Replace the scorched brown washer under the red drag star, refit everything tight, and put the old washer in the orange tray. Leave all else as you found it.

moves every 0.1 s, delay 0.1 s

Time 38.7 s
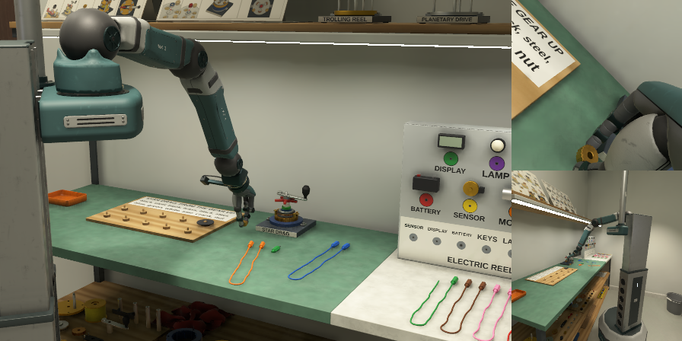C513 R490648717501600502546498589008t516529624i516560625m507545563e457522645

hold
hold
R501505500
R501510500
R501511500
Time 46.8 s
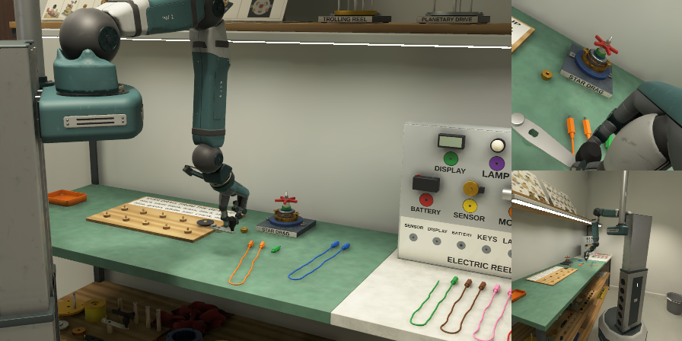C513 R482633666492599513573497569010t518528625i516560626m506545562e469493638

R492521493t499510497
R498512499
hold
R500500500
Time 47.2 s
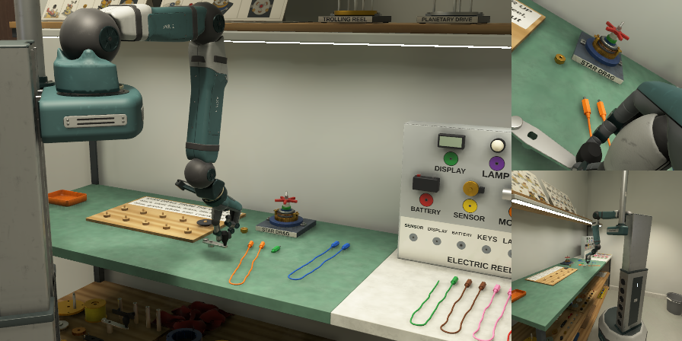C513 R478640663491599513573498569010t517528624i516560626m506545562e468501640

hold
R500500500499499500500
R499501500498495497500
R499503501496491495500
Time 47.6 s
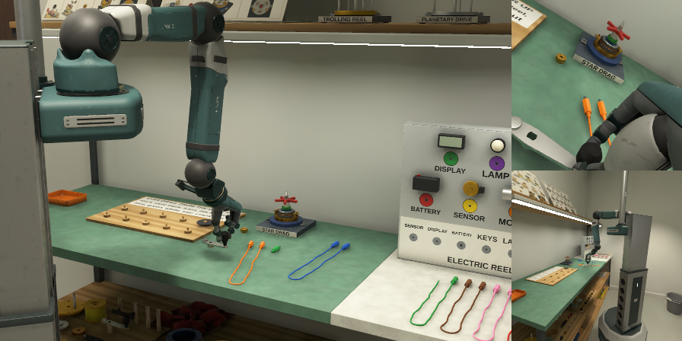C513 R478640663492599511572498570010t516528624i516560626m506545562e468501640

R499505501495490494500
R499506501496490494500
R499508501
R499510500t500507498i501492497
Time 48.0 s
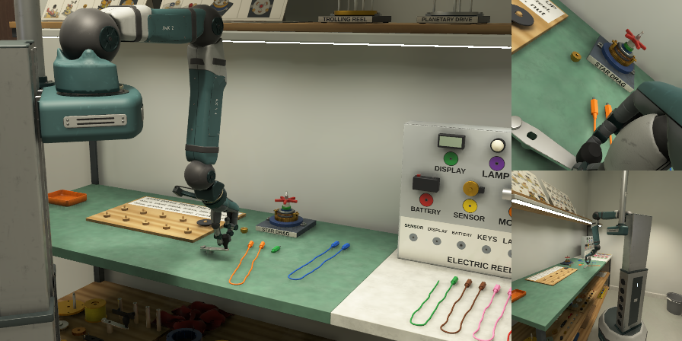C513 R478643663499600505561497579010t516528624i516560626m506545562e468503640

Rt500502499i500497499
R500502500t500499500i500501500
Rt500497500i499504500
Rt500496500i499505500
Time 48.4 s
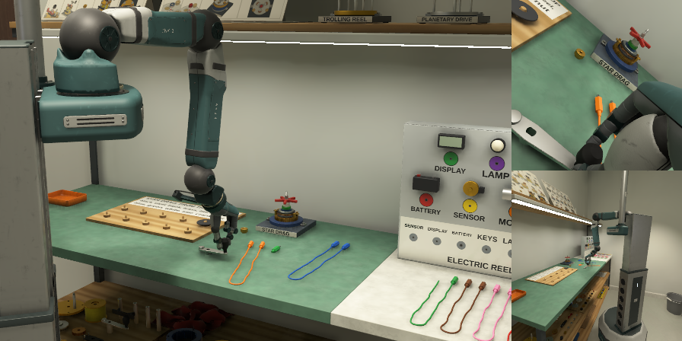C513 R478645663499600505561497579012t516526624i515561626m506545563e467506640

Rt500491500i500513499m500499505
Rt499495500i500510500m500499504
Rt499499500i500506500m500499508
R500499500t499497500i500506500m500500506
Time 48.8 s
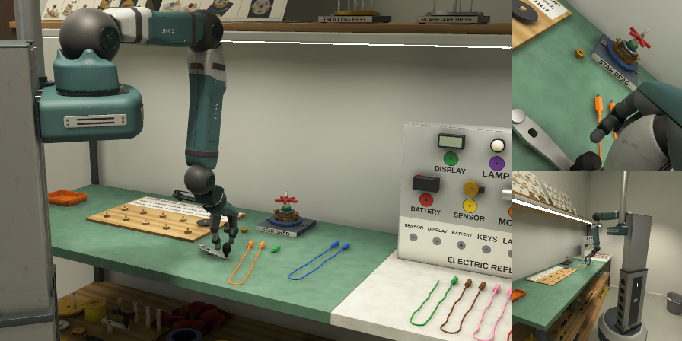C513 R478645663499600505561497579024t516519624i515572625m506544566e467506640

R500491500t500489500i500513500m500500506
R500483500m500500504
R501481500501503502500t500492500
R503483502503507504500i500502500
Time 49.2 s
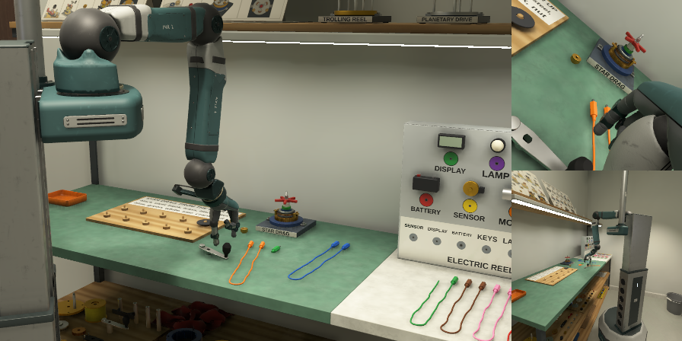C513 R478640664499600505561497579039t515510624i515584625m506544574e467502640

R509486509504509506500
R516488518504510506500
R525488530501504502500
R533487541498497498500
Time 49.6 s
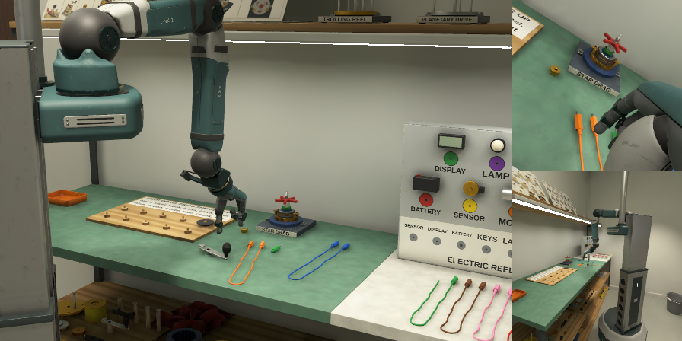C513 R483634669492599511571498570041t515508624i515585625m506544574e468496639

R536486546497495497500
R537486546497495497500
R537485547498495497500
R536486546498495497500
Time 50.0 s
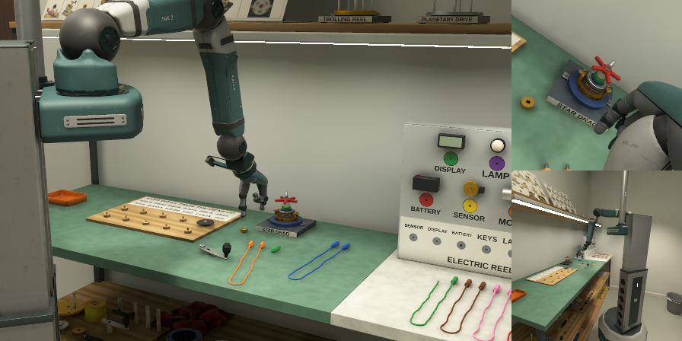C513 R499629690496600506566498575041t515508624i515585625m506544574e468493639

R536486546498495496500
R537487545498495496500
R534490542498496497500
R530494538
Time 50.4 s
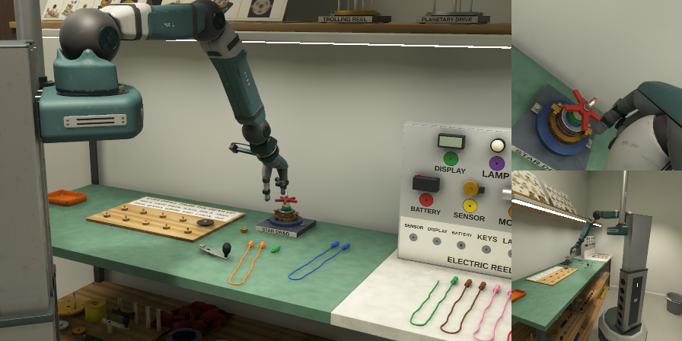C513 R515623710500600502560499580041t515508624i515585625m506544574e469500639

R522498528
R515500519
R508501509
hold
